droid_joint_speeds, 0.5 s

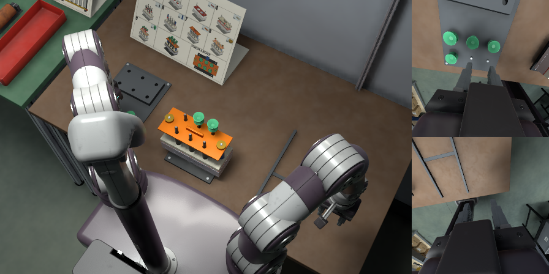R joints 23 7 40 116 -1 18 -23, 310 -295 245, -1 0 -100, 0 -100 0, 46. L joints 47 44 35 81 1 20 -48, 328 479 118, 0 -1 -100, 1 -100 1, 38. Torso joints 914. Base. Camera -228 -276 1573, 38 26 -89, 52 -85 -3

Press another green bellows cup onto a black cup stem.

[0.00, 0.00, 0.00, 0.00, 0.00, 0.00, 0.00, 0.51, 0.28, 0.54, -0.23, -0.54, -0.01, 0.24, -0.27, 0.59, 0.000, 0.000, 0.000, 0.000]
